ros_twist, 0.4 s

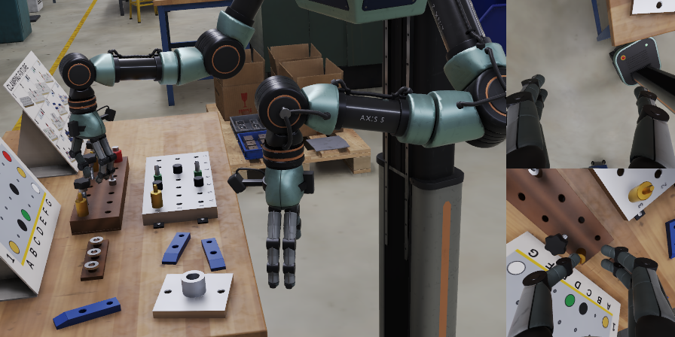R 552 -281 101, -1 0 -100, -57 82 1, 30, tips 0 -24 145, 12 23 147, -12 23 147. L 372 371 161, 0 0 -100, -54 -84 0, 126, tips 0 75 145, 12 -74 147, -12 -74 147. Base. Camera 761 1272 692, -33 -87 -37, -92 38 -6

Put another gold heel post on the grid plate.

right_twist: {linear: {x: 0.085, y: -0.017, z: -0.104}, angular: {x: 0.00, y: -0.01, z: 0.07}}
right_gripper: {position: 0.031}
right_thumb: {thumb_x: 0.000, thumb_y: 0.000, thumb_z: 0.000}
right_index: {index_x: 0.000, index_y: 0.000, index_z: 0.000}
right_middle: {middle_x: 0.000, middle_y: 0.000, middle_z: 0.000}
left_twist: {linear: {x: -0.001, y: 0.000, z: 0.000}, angular: {x: 0.00, y: 0.00, z: 0.00}}
left_gripper: {position: 0.126}
left_thumb: {thumb_x: 0.000, thumb_y: 0.000, thumb_z: 0.000}
left_index: {index_x: 0.000, index_y: 0.000, index_z: 0.000}
left_middle: {middle_x: 0.000, middle_y: 0.000, middle_z: 0.000}
cmd_vel: {linear: {x: 0.000, y: 0.000}, angular: {z: 0.000}}
